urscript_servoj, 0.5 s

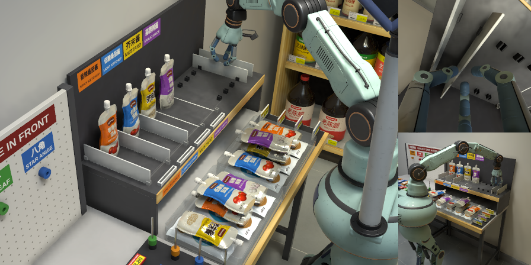R joints 34 53 54 10 61 -127, 593 -368 245, 18 0 -98, 1 100 0, 26, tips 0 -21 146, 18 11 146, -19 11 146. Torso joints 305. Base. Camera -100 1261 1214, 34 -72 -60, -89 -46 4
servoj([0.5867, 0.9227, 0.9342, 0.1724, 1.0568, -2.2146])
rq_move(208)
set_thumb([0.000, -0.021, 0.146])
set_index([0.018, 0.011, 0.146])
set_middle([-0.019, 0.011, 0.146])
set_torso([0.305])
set_base([0.000, 0.000, 0.0000])

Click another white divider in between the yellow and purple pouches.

servoj([0.5858, 0.9559, 0.9563, 0.1779, 1.0020, -2.2248])
rq_move(225)
set_thumb([0.000, -0.015, 0.147])
set_index([0.014, 0.008, 0.147])
set_middle([-0.014, 0.008, 0.147])
